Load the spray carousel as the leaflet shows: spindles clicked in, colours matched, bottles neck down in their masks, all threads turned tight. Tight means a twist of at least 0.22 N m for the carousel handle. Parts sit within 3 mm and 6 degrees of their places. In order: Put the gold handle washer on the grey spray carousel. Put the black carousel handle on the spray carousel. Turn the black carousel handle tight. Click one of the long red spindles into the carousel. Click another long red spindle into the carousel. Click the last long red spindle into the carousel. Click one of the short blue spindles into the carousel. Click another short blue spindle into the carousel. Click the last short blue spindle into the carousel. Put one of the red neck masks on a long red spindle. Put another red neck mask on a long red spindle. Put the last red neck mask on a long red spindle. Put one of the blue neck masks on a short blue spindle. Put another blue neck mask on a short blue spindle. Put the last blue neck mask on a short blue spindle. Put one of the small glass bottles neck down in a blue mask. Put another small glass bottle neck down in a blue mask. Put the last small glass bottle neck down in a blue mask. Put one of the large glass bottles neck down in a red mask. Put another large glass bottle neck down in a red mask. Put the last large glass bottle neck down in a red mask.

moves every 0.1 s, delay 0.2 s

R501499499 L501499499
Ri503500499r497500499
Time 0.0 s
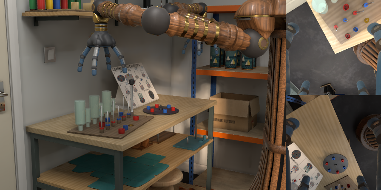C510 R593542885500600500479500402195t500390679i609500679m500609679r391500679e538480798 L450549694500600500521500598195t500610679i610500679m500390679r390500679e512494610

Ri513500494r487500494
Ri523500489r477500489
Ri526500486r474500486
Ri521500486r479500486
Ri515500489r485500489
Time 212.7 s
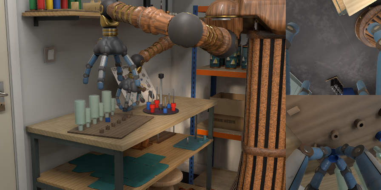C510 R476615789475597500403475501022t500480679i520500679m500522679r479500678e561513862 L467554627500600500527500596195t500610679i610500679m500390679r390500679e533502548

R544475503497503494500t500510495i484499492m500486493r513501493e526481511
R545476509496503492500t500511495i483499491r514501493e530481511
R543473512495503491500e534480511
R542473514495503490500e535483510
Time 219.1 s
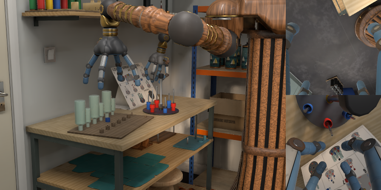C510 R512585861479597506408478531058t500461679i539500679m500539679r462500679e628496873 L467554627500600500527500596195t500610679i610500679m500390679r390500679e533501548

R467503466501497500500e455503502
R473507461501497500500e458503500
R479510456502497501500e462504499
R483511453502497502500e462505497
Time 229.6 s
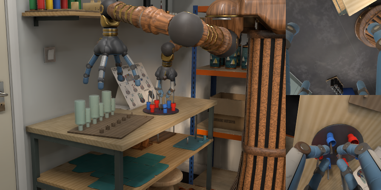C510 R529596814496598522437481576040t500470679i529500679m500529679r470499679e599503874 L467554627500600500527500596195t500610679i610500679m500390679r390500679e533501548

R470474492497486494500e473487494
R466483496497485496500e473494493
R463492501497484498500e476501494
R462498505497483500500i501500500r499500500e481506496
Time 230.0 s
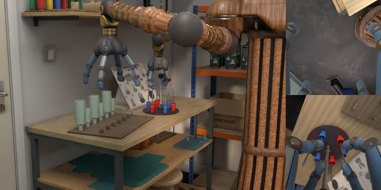C510 R517585810500599517422490562068t500456679i543500679m500544679r457500679e589497871 L467554627500600500527500596195t500610679i610500679m500390679r390500679e533501548

R461501506497482501500
R460502507498482502500
R460504507498482502500
R461505506497483501500e479511494
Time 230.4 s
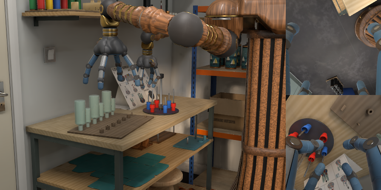C510 R499585812497599512408492539069t500456679i544500679m500544679r456500679e581500870 L467554627500600500527500596195t500610679i610500679m500390679r390500679e533501548

R461506506497483501500e480509494
R461507506498482502500
R461508505498482502500
R462508503498483502500
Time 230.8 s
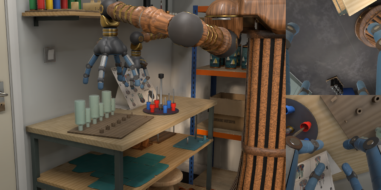C510 R481588814494600507401493514069t500456679i544500679m500544679r456500679e572505867 L467554627500600500527500596195t500610679i610500679m500390679r390500679e533501548

R464509498498483501500e473512488
R467508492498482500500e471509486
R471507484499482500500e470509484
R475506479499483500500e471509483
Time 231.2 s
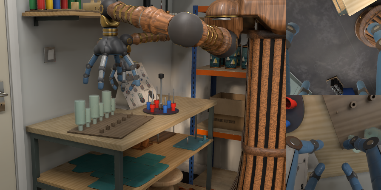C510 R464592813493600501401494487069t500456679i544500679m500544679r456500679e561510862 L467554627500600500527500596195t500610679i610500679m500390679r390500679e533501548

R480505477499485500500e474509484
R485503480500488500500e477506485
R490502486500491500500e484504489
R494503491500494500500e489505492
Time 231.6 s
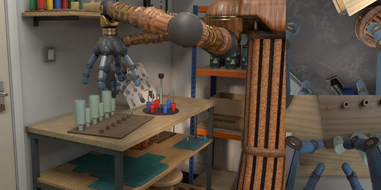C510 R455594804495600498407495465069t500456679i544500679m500544679r456500679e550513855 L467553627500600500527500596195t500610679i610500679m500390679r390500679e533501548

Re493503495
R501500499
hold
hold
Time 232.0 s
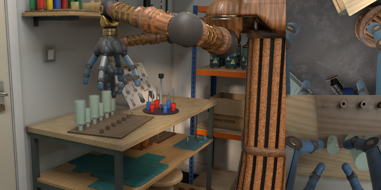C510 R453595801495600498409495460069t500456679i544500679m500544679r456500679e547514853 L467554627500600500527500596195t500610679i610500679m500390679r390500679e533501548

hold
hold
R501502501t500505500i496500500m500496500r504500500
R501505501
R501509500t500505500i496500500m500496500r504500500
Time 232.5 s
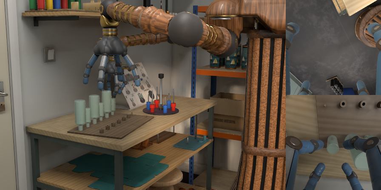C510 R453595801495600498409495460067t500457679i543500679m500544679r456500679e547514854 L467554627500600500527500596195t500610679i610500679m500390679r390500679e533501548

R501512500t500505500i496500500m500495500r505500500
R501516501t500505500i496500500
R502518501t500505500i496500500m500495500r505500500e496509497
R502517501t500505500i496500500m500495500r505500500
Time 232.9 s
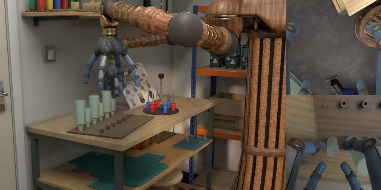C510 R453601801495600498409495460054t500464679i538500679m500538679r462500679e547518853 L467554627500600500527500596195t500610679i610500679m500390679r390500679e533501548

R501513501t500505500i496500500m500495500r505500500
R501509501t500505500i496500500m500495500r505500500
R501505500t500505500i495500500m500495500r505500500
Rt500505500i495500500m500495500r505500500
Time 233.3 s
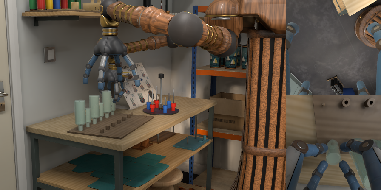C510 R453607801495600498409495460043t500470679i534500679m500533679r468500679e547521853 L467554627500600500527500596195t500610679i610500679m500390679r390500679e533501548

Rt500505500i495500500m500495500r505500500
Rt500505500i495500500m500495500r505500500
Rt500501500i495500500m500498500r505500500
Ri495500500m500500499r505500500
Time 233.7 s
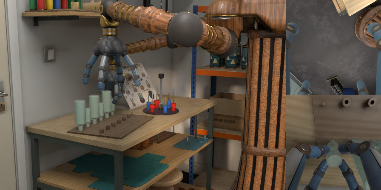C510 R453608801495600498409495460033t500475679i528500679m500528679r473500679e547521853 L467554627500600500527500596195t500610679i610500679m500390679r390500679e533501548

Rt500502499i499500500m500497499r502500499
Rt500507497i494500496m500491496r507500496
Rt500510495i489500494m500486494r512500493
Rt500512494i485500492m500483492r516500492
Rr515500493
hold
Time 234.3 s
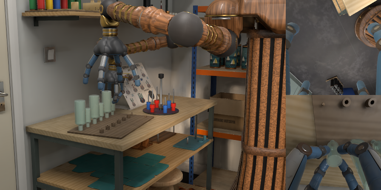C510 R453608801495600498409495460030t500477679i525500678m500527679r475500678e547521853 L467554627500600500527500596195t500610679i610500679m500390679r390500679e533501548

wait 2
R501495501
R502490501
R503483502
R504477505499501500500e502488502
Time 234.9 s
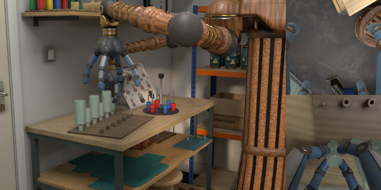C510 R453606801495600498409495460030t500477679i525500678m500527679r476500679e547520853 L467554627500600500527500596195t500610679i610500679m500390679r390500679e533501548

R507474513499503500500e507486506
R512473522500504500500e516486511
R520476530499506500500e523489515
R527479535499507500500e532488519
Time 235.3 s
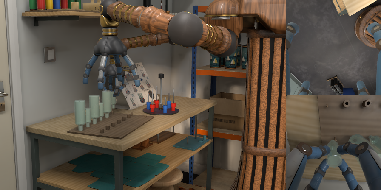C510 R456596806495600498407494463030t500477679i525500678m500527679r476500679e552514857 L467554626500600500527500596195t500610679i610500679m500390679r390500679e533501548

R533482536500506501500
R537480534500505501500
R541481531499505500500e542491518
R542481530500504500500e544489516
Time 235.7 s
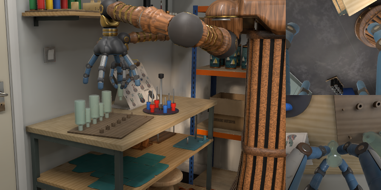C510 R469587821493600498404493472030t500477679i525500678m500527679r476500679e569509866 L467553627500600500527500596195t500610679i610500679m500390679r390500679e533502548

R542480530500504500500e544487513
R542481529500504500500
R542480528500504500500
R543480529500504500500
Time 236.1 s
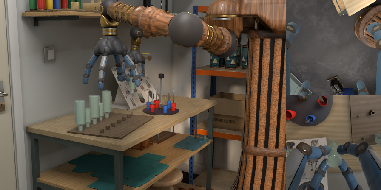C510 R487579834491600498403491478030t500477679i525500678m500527679r476500679e591504873 L467554627500600500527500596195t500610679i610500679m500390679r390500679e533501548

R543480529500505499500e546489504
R542480528500505499500e544487501
R542482525500504499500e543489499
R543486522500504499500e542492497
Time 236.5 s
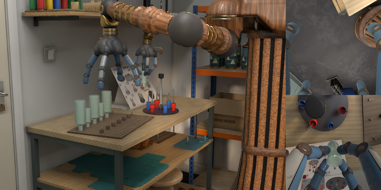C510 R505570847491600499402491485030t500477679i525500678m500527679r476500679e613500875 L467553627500600500527500596195t500610679i610500679m500390679r390500679e533501548

R545493514500505499500e542497496
R546500505500506499500t500510495m499484492r515499492e542501495
R545510497500506498500e537502494
R542518492499506497500e532505494
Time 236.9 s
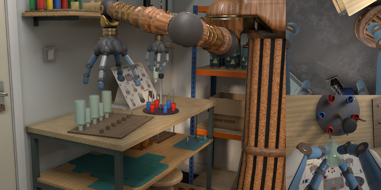C510 R524567854491600500401491493030t500477679i525500678m500527679r476500679e633498873 L467553627500600500527500596195t500610679i610500679m500390679r390500679e533501548

R534521491499505497500e523507495
R524521493500503498500
R513519496
R505513498
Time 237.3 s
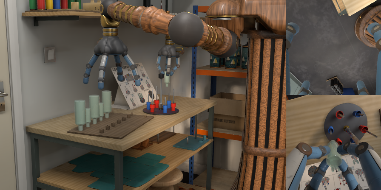C510 R539576851494600500400494500030t500477679i525500678m500526679r476500678e646501871 L467553627500600500527500596195t500610679i610500679m500390679r390500679e533502548

R502507499
hold
hold
hold
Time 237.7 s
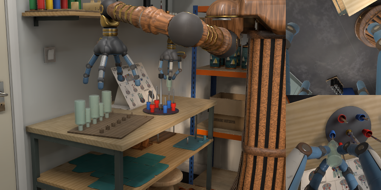C510 R540580850495600500400495500030t500477679i525500678m500526679r476500678e646504871 L467553627500600500527500596195t500610679i610500679m500390679r390500679e533502548

R501500499
R501501499
R501504499
R501506499
R501509499500501501500m499485493
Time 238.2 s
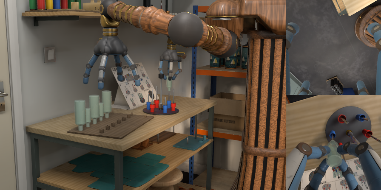C510 R540581850495600500400495500030t500477679i525500678m500526679r476500678e646504871 L467553627500600500527500596195t500610679i610500679m500390679r390500679e533502548

R501513499
R501518500e500510502
R501522499e498512502
R502524499e497513501
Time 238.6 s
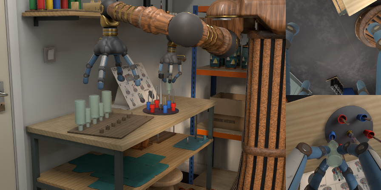C510 R540587850494600500400494501030t500477679i525500678m500526679r476500678e647508871 L467553627500600500527500596195t500610679i610500679m500390679r390500679e533501548

R502525499500499501500e499515501
R501519500
R501514500
R501509499
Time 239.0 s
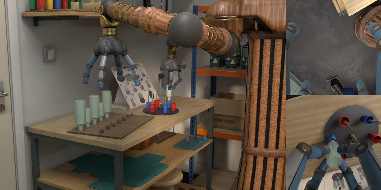C510 R540597850493600500400493500030t500477679i525500678m500526679r476500678e647513871 L467553627500600500527500596195t500610679i610500679m500390679r390500679e533501548

R501503500
hold
hold
Rt500508496i489500495m499489495r511499494
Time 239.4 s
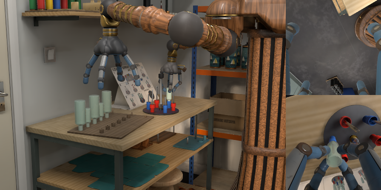C510 R541600850493600500400493500030t500477679i525500678m500526679r476500678e647516871 L467553627500600500527500596195t500610679i610500679m500390679r390500679e533501548

R501498500t500503499i496500499m500496499r504500499
Rt500499500i501500500m500501500r499500500
R501497499t500499500i501500500m500501500r499500500
R501494499t500498499i502500499m500502499r499500499
R501489499t500498499i502500499m500502499r498500499
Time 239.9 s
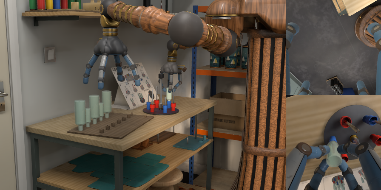C510 R541600850493600500400493500033t500475679i527500679m500528679r474500679e647515871 L467553627500600500527500596195t500610679i610500679m500390679r390500679e533501548

R501482500t500493500i506500500m500505500r495500500
R501474499t500488500i511500500m500510500r489500500
R501464499t500485500i516500500m500515500r485500500e500479499
R500457499t500488500i512500500m500511500r487500500e498472498
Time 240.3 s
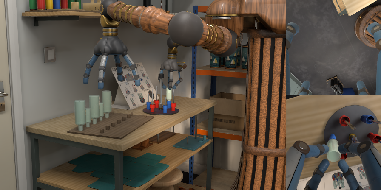C510 R541592850493600500400493500046t500468679i533500678m500533679r469500679e647511871 L467553627500600500527500596195t500610679i610500679m500390679r390500679e533501548

R498453497i507500501e495471498
R494452494e490472499
R487456489501499499500
R479462483501497498500
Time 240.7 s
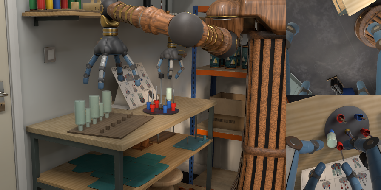C510 R539572849493600500400493500068t500456679i544500679m500544679r456500679e646499870 L467553627500600500527500596195t500610679i610500679m500390679r390500679e533501548

R471467476502496497500
R466472472502496497500e446474503
R463478469502496498500e444476501
R464484469502496499500e444483499
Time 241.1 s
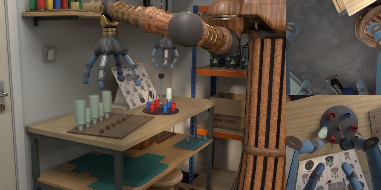C510 R527558840497600503400497495068t500456679i544500679m500544679r456500679e629488871 L467554627500600500527500596195t500610679i610500679m500390679r390500679e533501548

R464494468501496499500e444491498
R464503468500496500500e446498497
R463512467499497501500e447504496
R463516467499497501500e448508495
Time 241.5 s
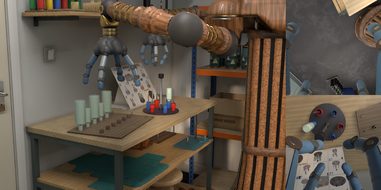C510 R511555826499600505401499489068t500456679i544500679m500544679r456500679e605482870 L467554627500600500527500596195t500610679i610500679m500390679r390500679e533501548

R464519467499497501500e449511493
R464519466499497502500e449513490
R463518466499497502500e450513488
R463518467499496501500e450513485
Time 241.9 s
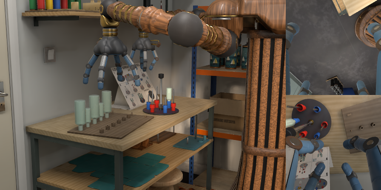C510 R494563811498600504401499485068t500456679i544500679m500544679r456500679e582486867 L467554627500600500527500596195t500610679i610500679m500390679r390500679e533501548

R462517468499495501500e451514482
R461516468499495501500e451516479
R460514469499494500500e451514475
R460513469500493500500e452513472
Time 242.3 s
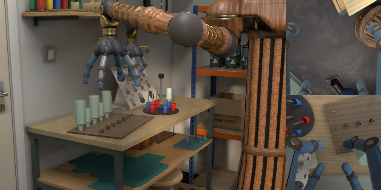C510 R477570796498600502402499478068t500456679i544500679m500544679r456500679e560491859 L467554627500600500527500596195t500610679i610500679m500390679r390500679e533501548

R460513469500493500500e453514469
R459513469500494500500e455513466
R459512469501494500500
R460512470502494500500
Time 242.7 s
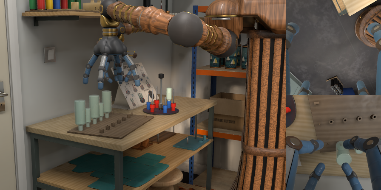C510 R459576782501600502405501469068t500456679i544500679m500544679r456500679e540496845 L467554627500600500527500596195t500610679i610500679m500390679r390500679e533501548

R465516473501495500500
R471523478501496500500e471517467
R480527486501497501500e479515475
R488527492501498501500
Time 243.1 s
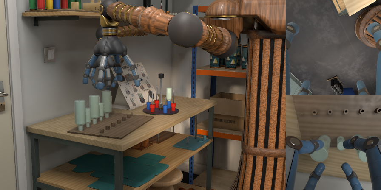C510 R443584769503600504408504462068t500456679i544500679m500544679r456500679e525503829 L467554626500600500527500596195t500610679i610500679m500390679r390500679e533501548

R496523499500499501500
R500515501
R502507502
R502502501
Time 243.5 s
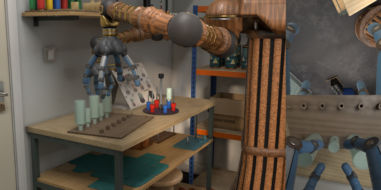C510 R439594767503600505409504460068t500456679i544500679m500544679r456500679e521509825 L467554627500600500527500596195t500610679i610500679m500390679r390500679e533501548

hold
hold
hold
hold
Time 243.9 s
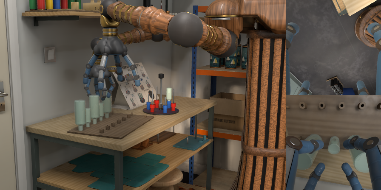C510 R439595767502600505409504460068t500456679i544500679m500544679r456500679e521509826 L467554626500600500527500596195t500610679i610500679m500390679r390500679e533501548

hold
R502499502
hold
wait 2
R501501500
